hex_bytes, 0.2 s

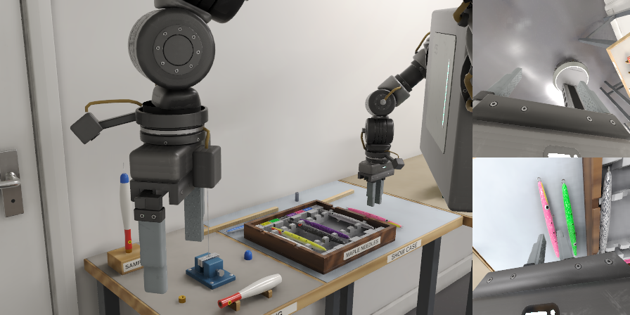R 402 511 1431, 0 100 0, -77 0 -64, 23. L -62 233 496, 0 100 0, 22 0 98, 110. Camera 571, 0 26 97, 100 0 0

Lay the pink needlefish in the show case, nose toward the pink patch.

7FE7FA833800800800CA2800801800800800800000
